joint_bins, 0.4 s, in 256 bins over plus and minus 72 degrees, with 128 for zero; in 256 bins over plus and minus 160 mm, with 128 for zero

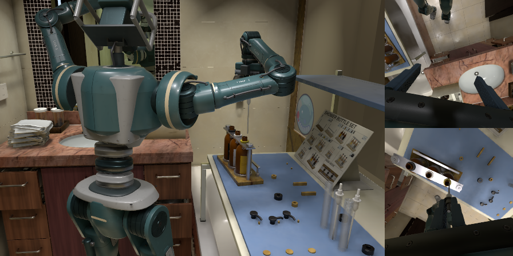R joints 108 59 -82 96 -78 113 55, 441 -319 1237, 1 -1 -100, -26 -97 1, 10. L joints -16 142 54 89 143 -109 42, 347 231 1414, 0 0 -100, 0 100 0, 110. Torso joints 491. Base. Camera -816 -667 1462, 87 41 -28, 43 -90 0

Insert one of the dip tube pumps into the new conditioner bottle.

131 127 124 130 130 126 130 17 128 128 128 128 128 128 128 255 128 128 128 128
